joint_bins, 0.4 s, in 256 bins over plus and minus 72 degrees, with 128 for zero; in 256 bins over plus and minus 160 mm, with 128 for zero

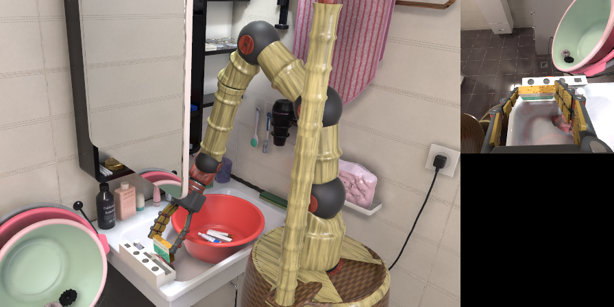R joints -4 11 36 118 74 40 25, 416 202 208, -1 62 -79, 100 1 0, 80. Torso joints 263. Camera -426 836 971, 63 -67 -40, -71 -70 6

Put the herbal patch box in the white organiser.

125 131 132 125 135 127 122 143 128
